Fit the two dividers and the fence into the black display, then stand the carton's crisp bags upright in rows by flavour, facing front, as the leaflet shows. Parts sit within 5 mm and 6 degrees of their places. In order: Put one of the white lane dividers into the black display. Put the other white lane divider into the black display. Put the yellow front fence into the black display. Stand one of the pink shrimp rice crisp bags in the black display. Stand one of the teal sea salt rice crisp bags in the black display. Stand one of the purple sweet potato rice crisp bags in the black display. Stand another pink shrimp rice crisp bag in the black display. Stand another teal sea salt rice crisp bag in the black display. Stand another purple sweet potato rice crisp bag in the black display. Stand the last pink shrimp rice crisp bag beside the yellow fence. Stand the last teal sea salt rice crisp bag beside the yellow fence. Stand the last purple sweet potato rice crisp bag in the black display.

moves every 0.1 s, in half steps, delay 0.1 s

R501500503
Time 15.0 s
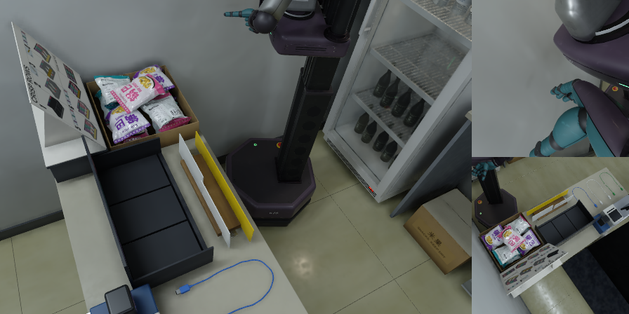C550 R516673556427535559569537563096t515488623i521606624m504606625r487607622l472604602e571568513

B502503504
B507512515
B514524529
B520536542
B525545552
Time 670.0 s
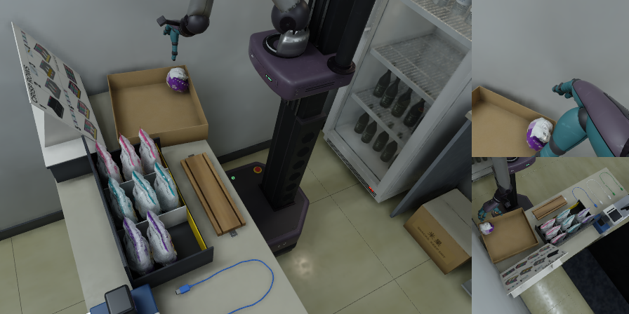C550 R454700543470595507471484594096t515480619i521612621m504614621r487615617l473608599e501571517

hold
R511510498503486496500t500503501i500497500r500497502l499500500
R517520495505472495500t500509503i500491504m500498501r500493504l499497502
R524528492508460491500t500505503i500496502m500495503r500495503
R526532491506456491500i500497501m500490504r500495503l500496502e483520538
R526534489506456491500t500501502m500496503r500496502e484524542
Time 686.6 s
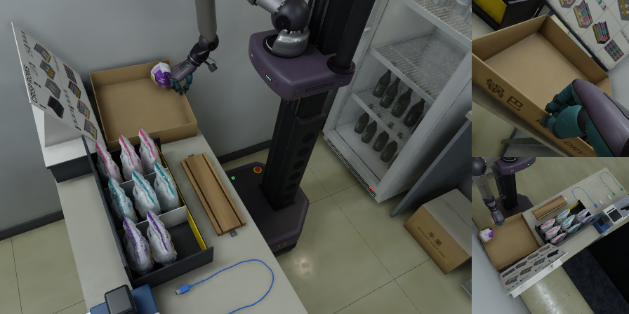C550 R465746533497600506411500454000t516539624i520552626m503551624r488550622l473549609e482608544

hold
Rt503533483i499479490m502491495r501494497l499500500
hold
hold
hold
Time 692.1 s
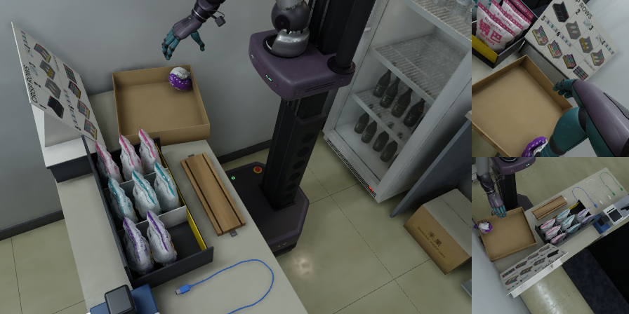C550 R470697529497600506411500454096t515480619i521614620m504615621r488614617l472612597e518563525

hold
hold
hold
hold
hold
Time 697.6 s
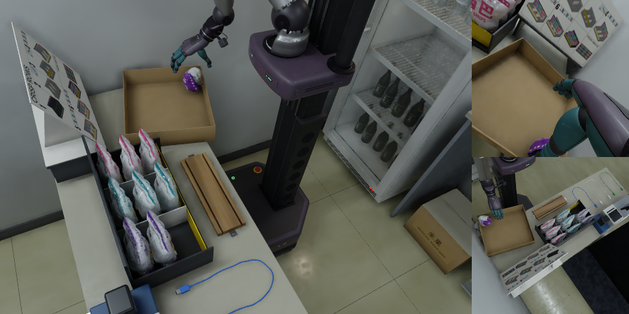C550 R477720534498600506404500472096t515480619i521614620m504616620r488615616l472610598e500578536

R594588540t500501501i500498501r500499501l500501499
R597582536i500498501m500498501
R584584528t500504503i500495503m500495503r500495503l500497502e490618586
R554590516t500505502l499498501e488618567
R525590507t500505502i500498501m500499500r500494503l499497502e486612544
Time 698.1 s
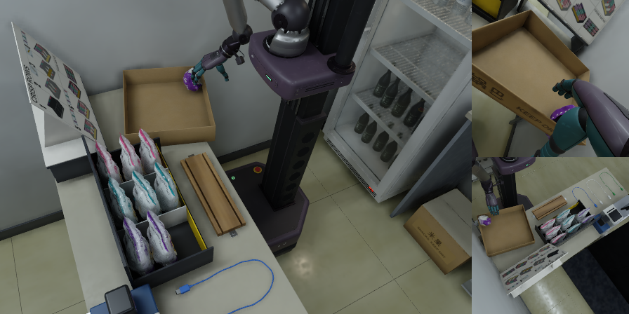C550 R495739541498600506402500478096t515481620i521612621m504613622r488613618l473607600e491604554

R500568498t500516504i500493502m500497500r500495503l499498501e484578519
R485542491t500509504i500491504m500489503r500491502l500492504
R476516487t500507502i500491503m500490503r500489501l500491505
R474504487t500503500i500493502m500491502r500488500l500492504
R474498487t500508500i500487501m500488501r500488500l500490503
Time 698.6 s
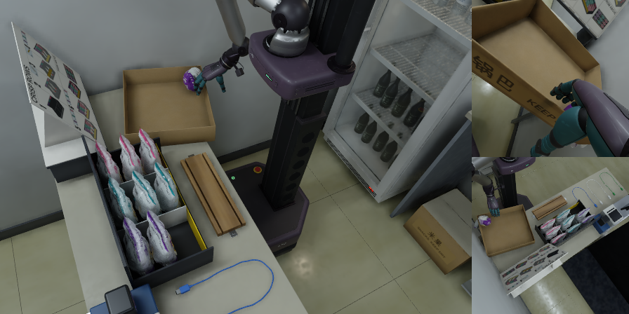C550 R493751541498600506402500478094t515492624i521601625m504602625r488600622l473595607e488619559

R472498489t500511500i500487500m500487500r500488500l500489502
R470498488i500489500m500488501r500488500l500488501
R470496488t500505499i500490500m500488500r500488500l499494499
R470496488t500510500i500488500m500488500r500488500
R468496488t500512500i500489500m500488500r500488500l499495499
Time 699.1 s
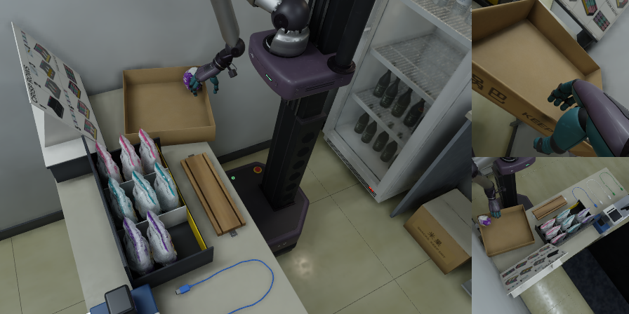C550 R487750538498600507402500478065t515505624i521584626m504584626r488581622l473578610e485617555

R466498488i500488500m500488500r500488500l500490500
R465498490t500503500i500495500m500495500r500495500l500496500
R466496488t500499500i500494500m500494500r500495500l500496500
R466496488i500494500m500494500r500495500l500495500
R467498490l500495500
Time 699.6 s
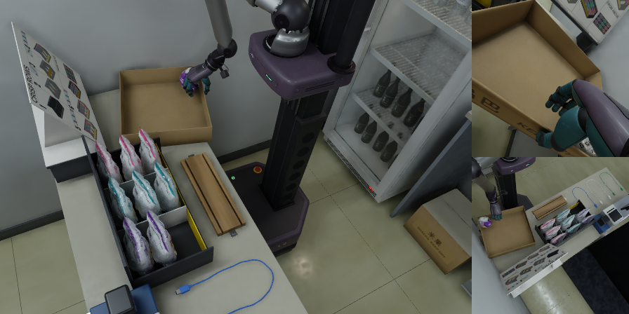C550 R479750536498600506402500478043t515513625i521571626m504571626r488569622l472571610e483615551

R469498490i500494500m500494500r500495500l500495500
R479498492i500494500m500494500r500495500l500494500
Ri500494500m500494500r500495500l500494500
Ri500494500m500494500r500495500l500494500
Ri500494500m500494500r500495500l500494500
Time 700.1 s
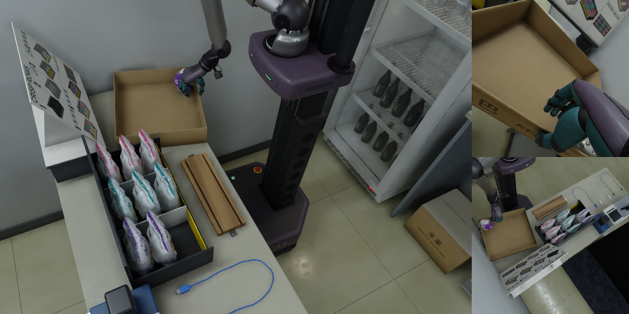C550 R474750535498600506402500478035t515512625i521561626m504561626r488561622l472562610e482613548

R502500500i500494500m500494500r500495500l500494500
Ri500493500m500494500r500495500l500494499
Ri500493500m500494500r500495500
Rt500512499i500496498m500498499r500494500l500496500
Rt501524496i500492495m501497497
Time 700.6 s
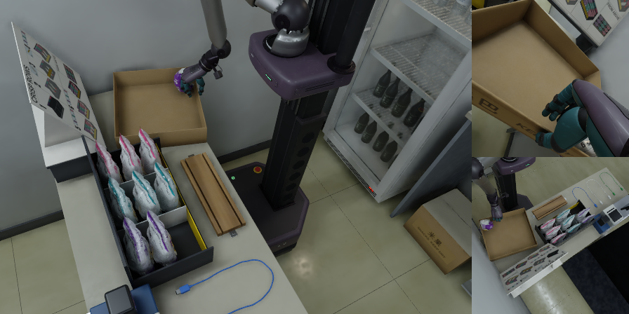C550 R474750535498600507402500478025t515512625i521552626m504553626r488553622l472554609e482614548

Rt502535492i499488493m501495496
Rt503536488i499488493m501494496l501499500
Rt502530490i499492496
Rt501527490i499486495m500493499r500497500l500497500
Ri499484494m500493499
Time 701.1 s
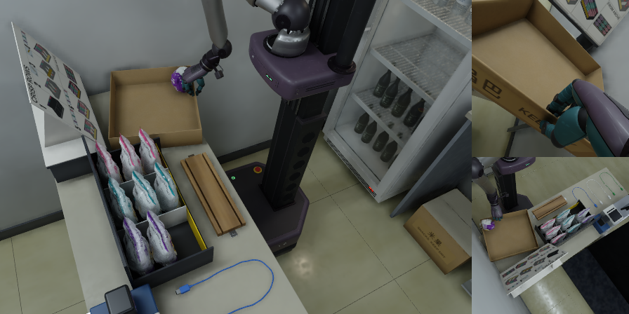C550 R475750535499600506402500478000t517532622i519545622m505547621r488549622l473551610e482613548

Rt502526489i500481491m500492498
Rt502530488m500493498
Rt502532487
hold
hold
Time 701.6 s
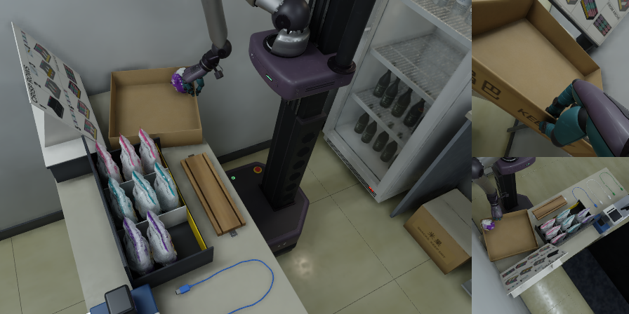C550 R475750535499600506402500478000t517530623i520542623m506543623r488547622l472549610e482613548

hold
hold
hold
hold
Rt502531487m498493495
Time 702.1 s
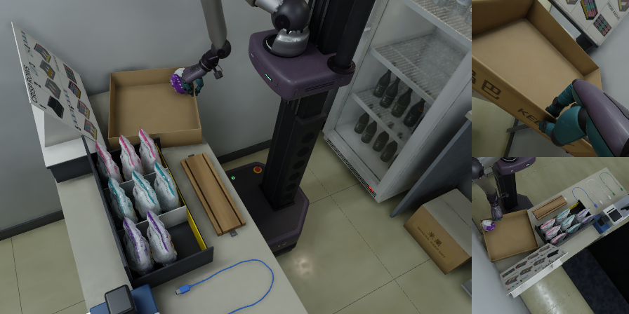C550 R474750535498600507402500478000t518531623i520544623m507544624r488547622l472549610e481614548

hold
hold
hold
hold
hold
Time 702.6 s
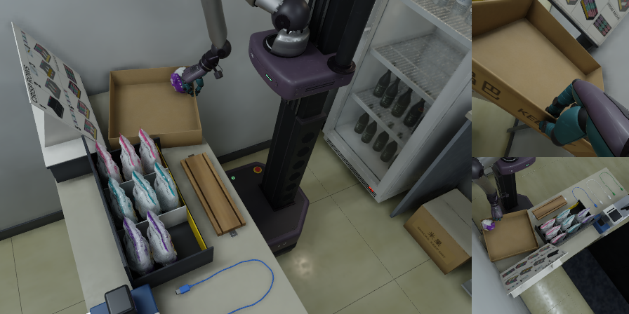C550 R474750535498600507402500478000t518531623i520544623m506544624r488547622l472549610e482614548

hold
hold
Rt502530488i497482490m499491495
hold
hold
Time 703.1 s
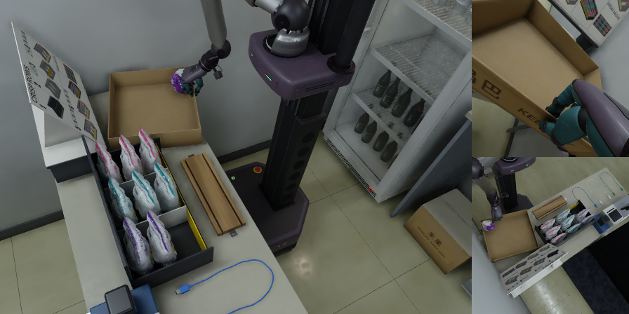C550 R474750535498600506402500478000t518531623i521544624m505544624r488547622l472549610e481614548

hold
hold
hold
hold
hold
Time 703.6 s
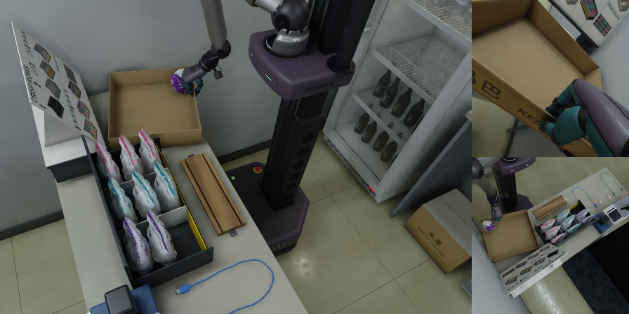C550 R474750535498600506402500478000t518531624i521544623m505544624r488547622l472549610e481614548

hold
hold
hold
hold
hold
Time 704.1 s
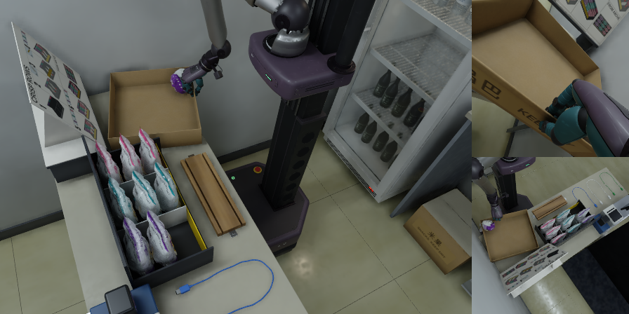C550 R474750535498600506402500478000t518531624i521544623m505544624r488547622l472549610e482614548

Rt502529488i497481489m501491494
hold
hold
hold
hold
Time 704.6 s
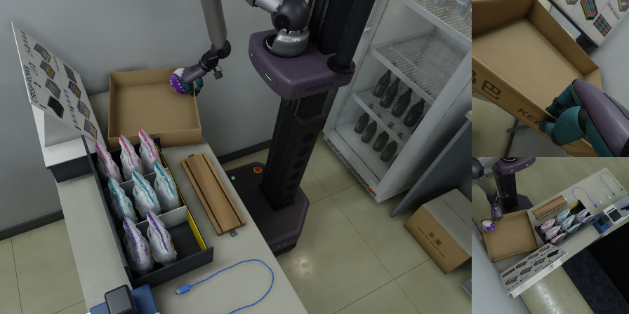C550 R474750535498600506402500478000t517531624i521544623m504544624r488547622l472549610e482614548

hold
hold
hold
hold
hold
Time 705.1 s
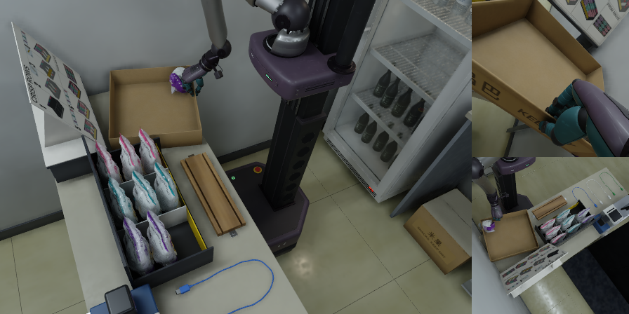C550 R474750535498600507402500478000t517530624i520543623m504543623r488547622l472549610e482613548

hold
hold
hold
hold
hold
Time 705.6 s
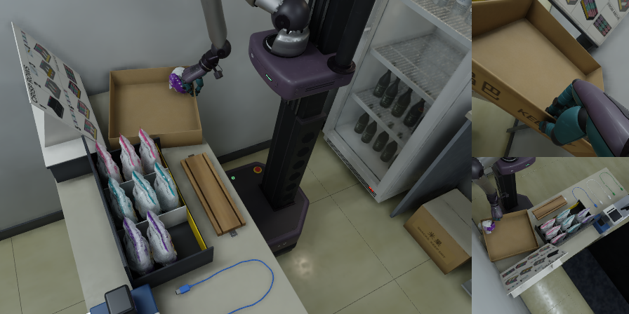C550 R474750535498600507402500478000t517530624i520543623m504543623r488547622l472549610e482613548

hold
hold
Rm502491494
hold
hold
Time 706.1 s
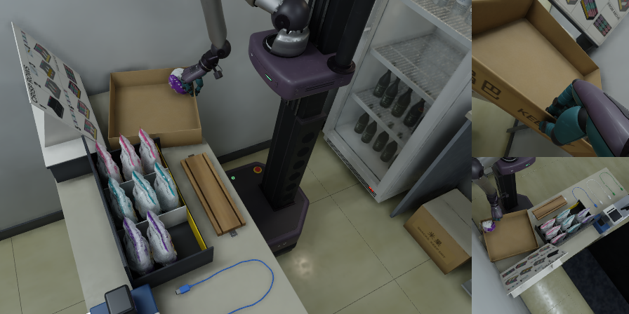C550 R474750535498600506402500478000t517530624i520543623m504543623r488547622l472549610e481614548

hold
hold
hold
hold
Ri497481488m502490493
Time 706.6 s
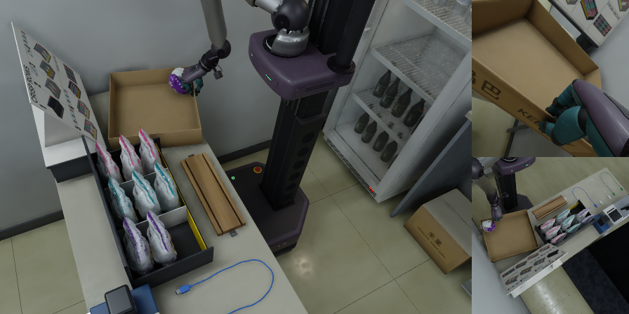C550 R474750535498600506402500478000t517530624i520543623m504543623r488547622l472549610e482614548

hold
hold
hold
hold
hold
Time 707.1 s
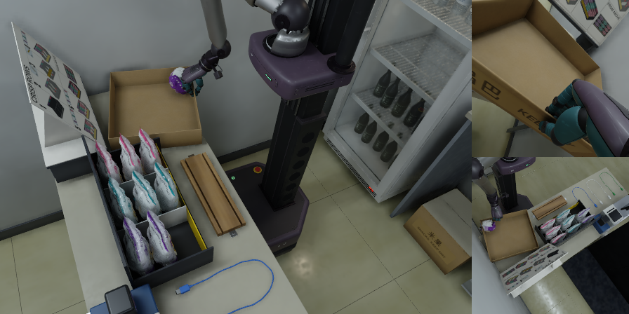C550 R474750535498600506402500478000t517530624i521543623m504543623r488547622l472549610e482614548

hold
hold
hold
hold
hold
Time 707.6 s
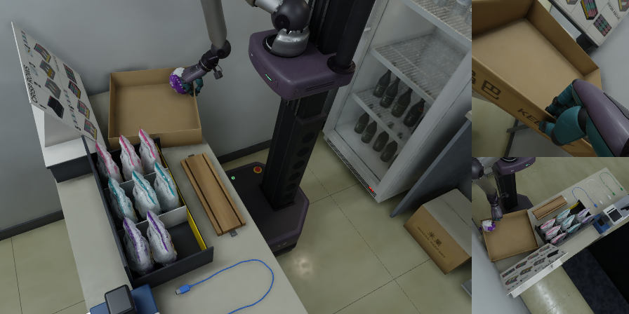C550 R474750535498600506402500478000t517530624i521543623m504543623r488547622l472549610e481614548

hold
hold
hold
hold
Ri497480488m502489492
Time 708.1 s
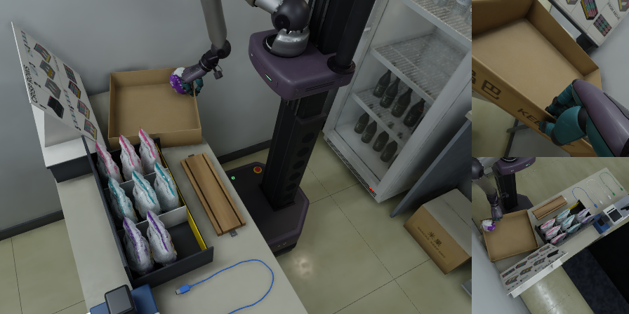C550 R474750535498600506402500478000t517530624i521543623m504543623r488547622l472549610e481614548

hold
hold
hold
hold
hold
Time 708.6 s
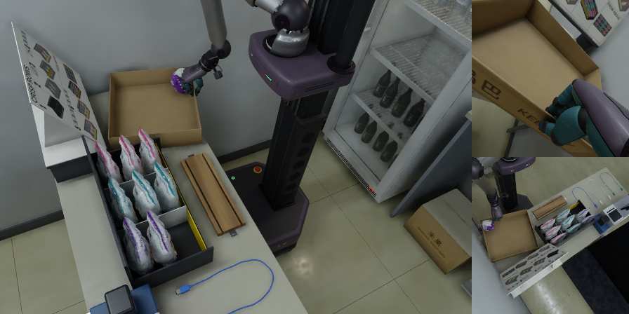C550 R474750535498600506402500478000t517530624i520543623m504543623r488547622l472549610e482614548

hold
Rt501529488
hold
hold
hold
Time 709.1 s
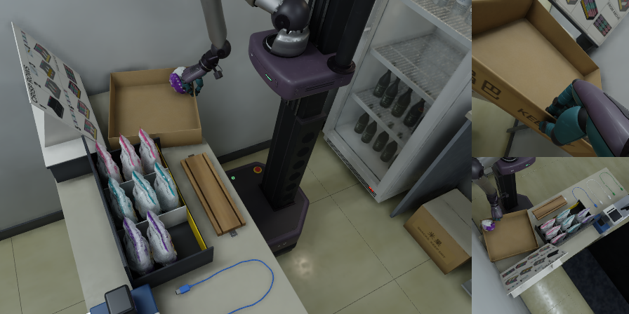C550 R474750535498600506402500478000t517530624i520543623m504543623r488547622l472549610e482614548

hold
hold
hold
hold
hold
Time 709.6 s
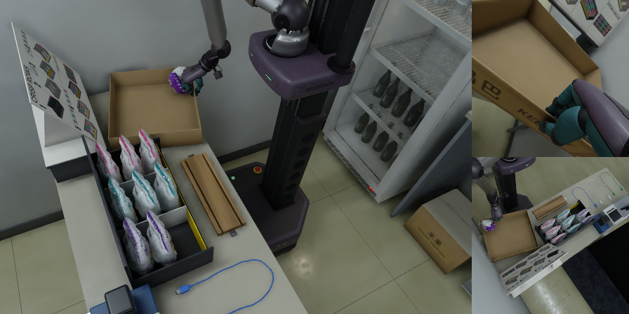C550 R474750535498600506402500478000t517530624i520543623m504543623r488547622l472549610e482614548

hold
hold
hold
Rt501528489i497479487
hold
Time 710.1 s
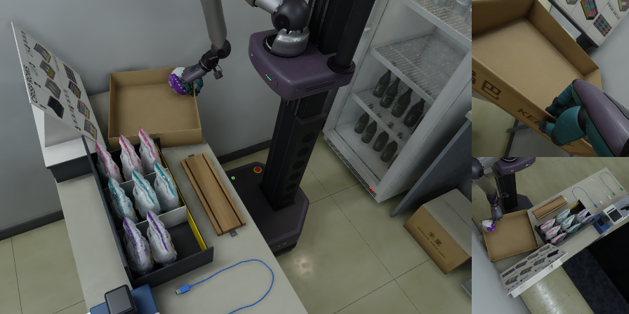C550 R474750535498600506402500478000t517530624i520543623m504543623r488547622l472549610e482614548

hold
hold
hold
hold
hold
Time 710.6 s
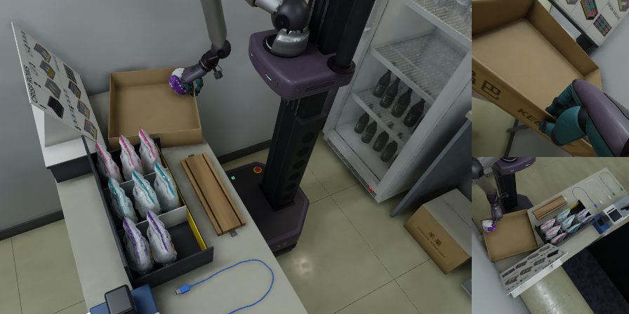C550 R474750535498600506402500478000t517530624i520543623m504543623r488547622l472549610e482614548

hold
hold
Rm502488491
hold
R498502500
